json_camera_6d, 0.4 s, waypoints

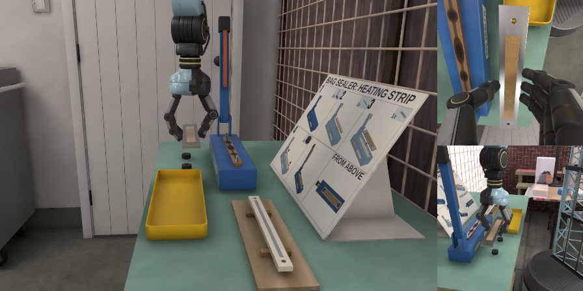R -80 -42 1027, -1 96 26, -100 1 -9, 40, tips 0 -32 175, 30 31 178, 0 31 178, -30 32 178. Camera 1094, 2 -96 -27
{"arm": {"position": [-0.080, -0.042, 1.027], "rotation": [0.089, 0.264, -0.960, -0.996, 0.011, -0.090], "gripper": 0.040, "thumb": [0.000, -0.032, 0.175], "index": [0.030, 0.031, 0.178], "middle": [0.000, 0.031, 0.178], "ring": [-0.030, 0.032, 0.178]}}

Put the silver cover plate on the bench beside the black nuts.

{"arm": {"position": [-0.094, 0.011, 1.057], "rotation": [0.091, 0.263, -0.960, -0.996, 0.009, -0.091], "gripper": 0.025, "thumb": [0.000, -0.016, 0.171], "index": [0.030, 0.021, 0.176], "middle": [0.000, 0.021, 0.175], "ring": [-0.030, 0.021, 0.175]}}
